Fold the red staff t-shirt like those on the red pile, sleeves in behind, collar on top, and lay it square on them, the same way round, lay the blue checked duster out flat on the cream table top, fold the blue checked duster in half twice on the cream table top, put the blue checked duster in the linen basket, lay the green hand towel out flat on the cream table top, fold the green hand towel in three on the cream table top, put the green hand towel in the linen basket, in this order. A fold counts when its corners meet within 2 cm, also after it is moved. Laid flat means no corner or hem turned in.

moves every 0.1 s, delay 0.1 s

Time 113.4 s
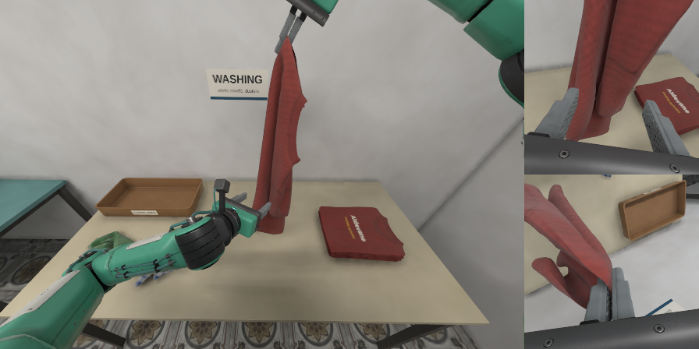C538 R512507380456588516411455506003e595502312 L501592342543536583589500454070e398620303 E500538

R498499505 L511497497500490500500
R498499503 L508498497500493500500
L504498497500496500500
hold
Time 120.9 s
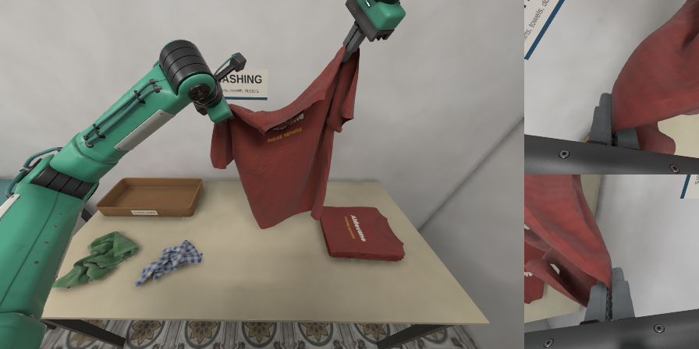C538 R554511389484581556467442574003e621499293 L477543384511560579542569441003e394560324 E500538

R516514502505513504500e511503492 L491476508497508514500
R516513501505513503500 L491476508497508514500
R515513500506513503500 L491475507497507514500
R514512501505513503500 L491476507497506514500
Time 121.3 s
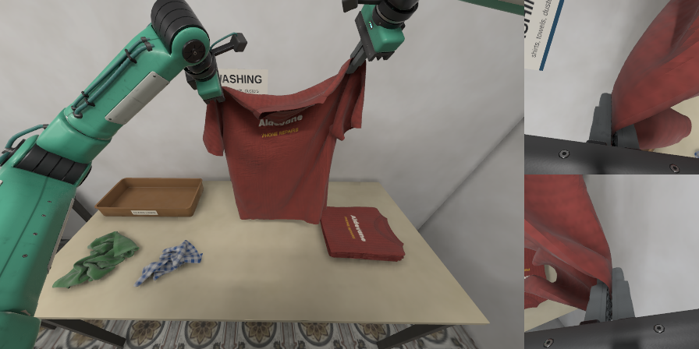C538 R561518390492576565485435574003e627501289 L473533389506567574520572434003e396549324 E500538

R514511501505511503500 L492479507497506512500
R511509500504509502500 L493483505498505510500
R507507499503507502500 L495487503499504507500
R503502499 L496492501499502504500
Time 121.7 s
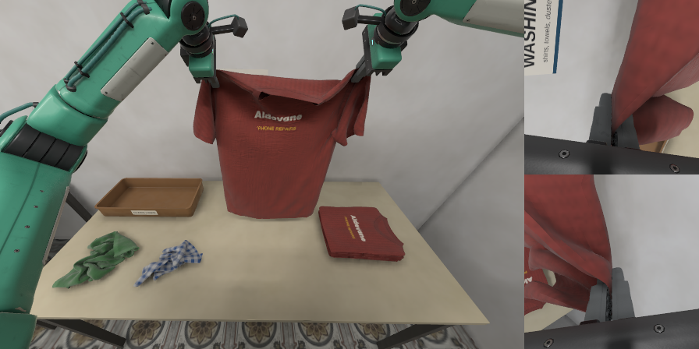C538 R567523391499571570499430571003e631503287 L471525392501570571502571430003e399540324 E500538

hold
hold
hold
hold
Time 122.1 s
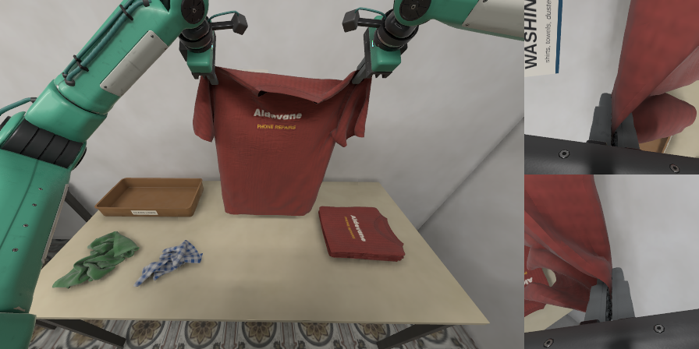C538 R567523391500571571500429571003e632504286 L470523392500571571500571429003e400538324 E500538

hold
R499499499
R499499499500501500500
L498499498
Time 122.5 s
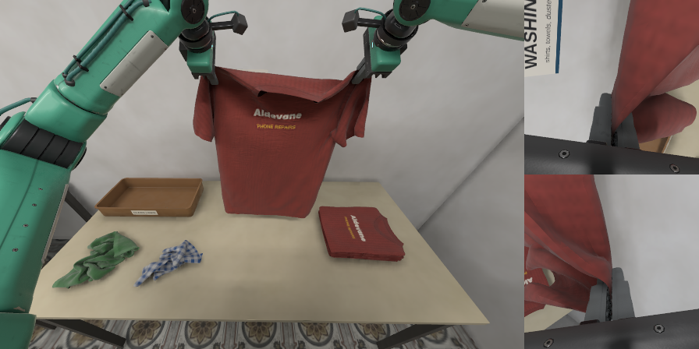C538 R567523392500571571500429571003e631504286 L470523392500571571500571429003e400538324 E500538

hold
hold
hold
hold
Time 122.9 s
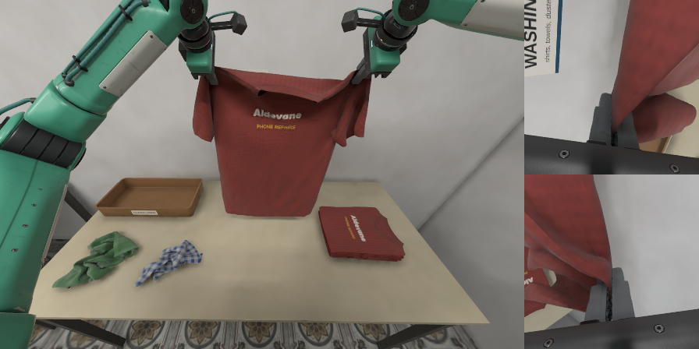C538 R567523392501571571501429571003e631504287 L470524392500571571500571429003e400539324 E500538

L500499498
hold
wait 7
R499500506502500500500 L498499506502500500500
R499501515503500500500e493500509 L498501515503500500500
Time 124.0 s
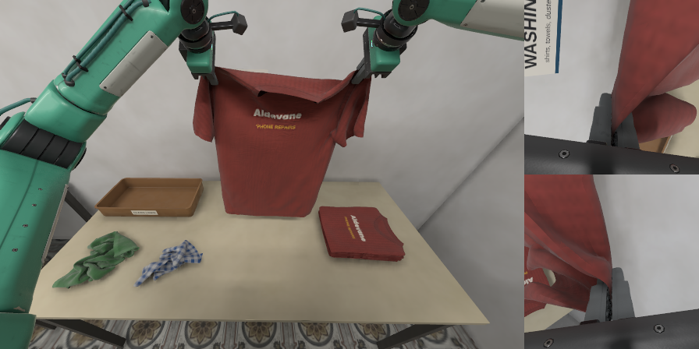C538 R567523392501571571501429571003e631504287 L470524392500571571500571429003e400539324 E500538

R498502524505500500500e490501513 L498503524505500500500
R498502530506500500500e489503516 L497504530506500500500
R499503532506500500500e489505518 L496503532506501500500
R499503531507500500500e489506518 L497502531507501500500
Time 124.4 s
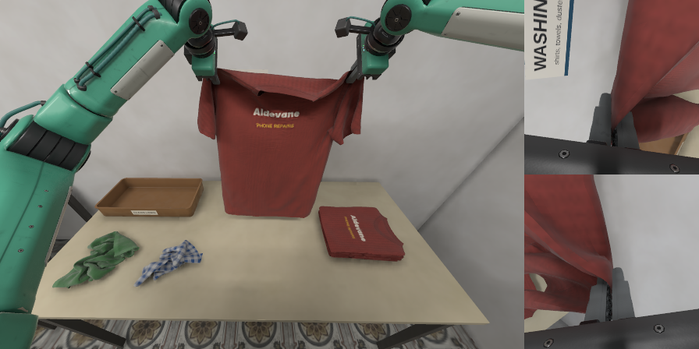C538 R567524402500566575501425566003e628504291 L469525402500566575500575434003e401540325 E500538

R499502530507500500500e488506518 L498502530507500500500
R499502530507500499500e486507519 L498503530507500500500
R499502531507500499500e485507520 L497503531507500500500
R498503532507500500500e485508520 L496503531507500500500
